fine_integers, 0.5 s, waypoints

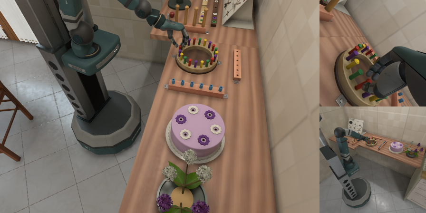R 519 167 948, 33 -1 -94, 84 45 29, 15, tips 15 32 124, 22 60 125, 4 63 126. Base. Camera 802 -609 1537, -27 53 -80, 89 45 0
51949,16655,94831,14877,24169,2443,1483,1460,3162,12366,2159,6013,12519,359,6279,12564,0,0,0

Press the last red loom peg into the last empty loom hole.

52046,16702,96037,16978,25030,1108,1943,1460,2962,12466,2158,6424,12526,359,6379,12564,0,0,0
